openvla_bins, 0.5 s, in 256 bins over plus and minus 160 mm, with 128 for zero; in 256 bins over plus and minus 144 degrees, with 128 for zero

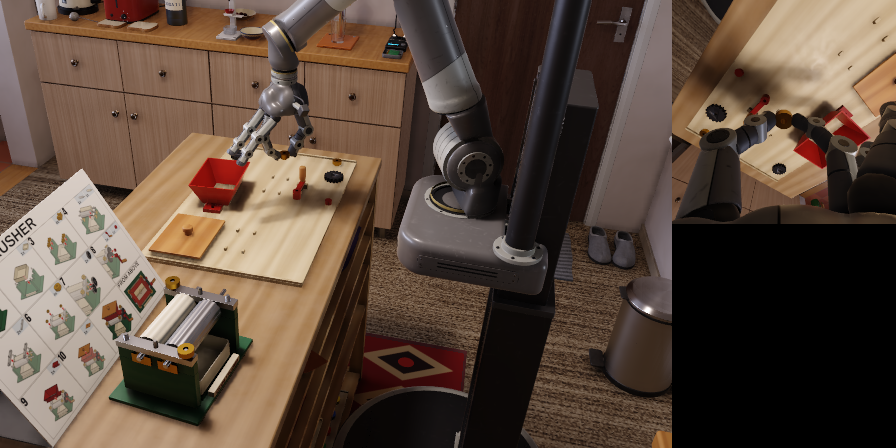R -125 -179 1612, -4 84 54, -87 23 -43, 19, tips 0 -22 175, 30 122 159, 0 20 178, -30 121 160. Base. Camera 877, 4 -85 -53

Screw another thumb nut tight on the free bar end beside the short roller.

98 164 47 129 110 116 7 128 128 128 128 128 128 128 128 128 128 128 128 128 128 128
